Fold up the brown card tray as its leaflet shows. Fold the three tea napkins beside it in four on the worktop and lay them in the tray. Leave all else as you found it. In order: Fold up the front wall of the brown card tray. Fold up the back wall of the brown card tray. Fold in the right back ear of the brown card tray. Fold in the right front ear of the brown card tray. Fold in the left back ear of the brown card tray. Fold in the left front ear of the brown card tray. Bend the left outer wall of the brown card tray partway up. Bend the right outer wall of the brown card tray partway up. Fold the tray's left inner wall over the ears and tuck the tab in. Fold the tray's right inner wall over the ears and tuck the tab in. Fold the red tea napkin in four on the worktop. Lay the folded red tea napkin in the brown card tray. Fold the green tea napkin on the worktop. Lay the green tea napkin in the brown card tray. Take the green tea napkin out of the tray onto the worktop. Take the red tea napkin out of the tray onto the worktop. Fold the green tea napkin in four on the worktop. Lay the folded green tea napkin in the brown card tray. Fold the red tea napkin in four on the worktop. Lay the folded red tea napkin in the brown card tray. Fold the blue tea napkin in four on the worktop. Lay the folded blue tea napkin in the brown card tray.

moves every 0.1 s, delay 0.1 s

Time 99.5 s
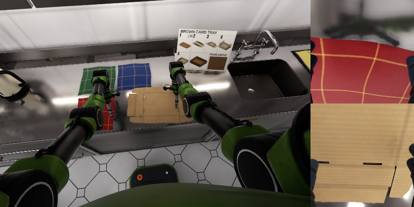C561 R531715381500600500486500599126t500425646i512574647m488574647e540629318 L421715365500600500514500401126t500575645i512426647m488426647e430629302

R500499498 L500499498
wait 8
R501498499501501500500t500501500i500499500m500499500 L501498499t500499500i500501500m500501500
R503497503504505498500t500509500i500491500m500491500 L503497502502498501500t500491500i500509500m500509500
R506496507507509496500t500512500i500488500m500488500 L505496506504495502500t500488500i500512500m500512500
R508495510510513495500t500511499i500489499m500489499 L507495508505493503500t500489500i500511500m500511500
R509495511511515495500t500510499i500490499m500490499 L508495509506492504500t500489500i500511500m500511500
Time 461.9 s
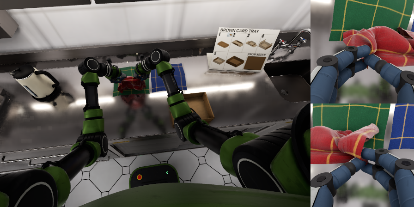C561 R480673390482594528596511525000t500497644i512507645m488504647e537644300 L447673385504594533598489518000t500511642i512503645m488501645e439647281

R505529467495499498500 L505529466494501500500
R505531465495499497500 L505530465494501500500
R506532464495499497500 L506531464494501501500
R506532462495500497500 L506533462494501501500
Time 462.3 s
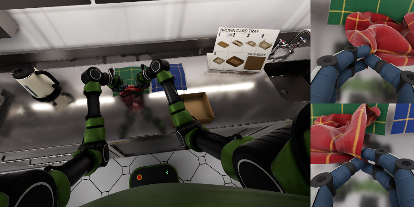C561 R482682380484596523596510525000t500497644i512507645m488504647e539648292 L448682375504596528598490518000t500511643i512502645m488501645e441651273

R506532460495500497500 L506533461494500501500
R506532459494500496500 L506532460494500501500
R506531459494499496500 L507530459494500501500
R506529460494499496500 L507529460493501501500
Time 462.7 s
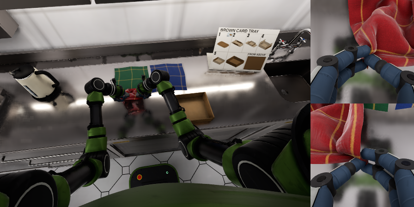C561 R484692368487598518597508524000t500496644i512507645m488504647e542652284 L450692363504598522598492518000t500511643i512502645m488501644e442654263

R506527461495499497500 L506527461493501501500
R506524463495500497500 L506524463494501501500
R506523465495500497500 L506522464494500501500
R505521466495500497500 L506520466494500501500
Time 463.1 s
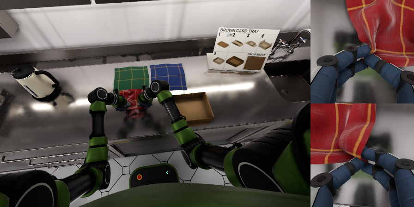C561 R485701356491599512597506525000t500496644i512507645m488504647e545654276 L452701351503599515598495518000t500511643i512502645m488501644e444656254

R505519467495500497500 L505519467494500501500
R505517469495500497500 L505518469494500500500
R505516471496500497500 L504516471495500500500
R504514473496499497500 L504514473495500500500
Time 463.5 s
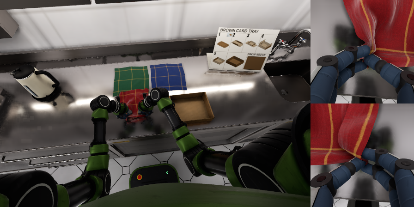C561 R487708346494600506597504524000t500496644i512507645m488504646e547656270 L454708341502600509598497518000t500511643i512502645m488501644e444657247

R504512474496499497500 L504512475496500501500
R503509476 L504509477496501501500
R503507478498500498500 L504507478
R503506480498500499500 L503505480497500501500
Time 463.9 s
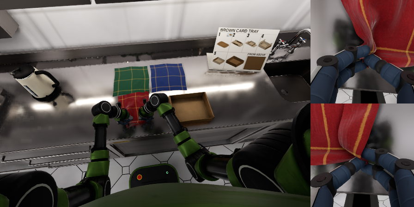C561 R488712338497600502597502525000t500496644i512507645m488504646e549657265 L455712333501600504598498518000t500511643i512502645m488501644e445657242

R503504483499500499500 L503504482498500501500
R503503484499500499500 L502504484
R502503485499500498500 L502503486499500501500
R502502487 L502502487499500501500
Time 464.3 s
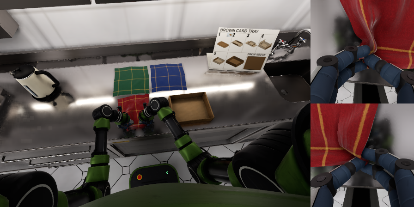C561 R489714332498600501597502525000t500496644i512507645m488504646e551657262 L455714328501600501598499518000t500511643i512502645m488501644e445657238

R502501488 L502501487
R502500491 L502500491
R501500494
hold
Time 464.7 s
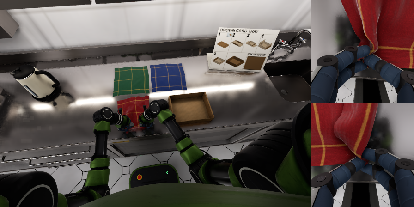C561 R489714329500600500597500525000t500496644i512507645m488503646e552657259 L456714324500600500598500518000t500511643i512502645m488501644e446657234

hold
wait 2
L500501499
hold
L500502498
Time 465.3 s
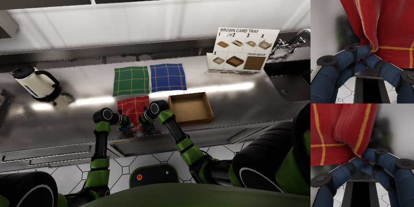C561 R489714328500600500597500525000t500496644i512507645m488503646e552657259 L456714324500600500598500518000t500511643i512502645m488501644e446657234

L500502499
L501502499
hold
hold
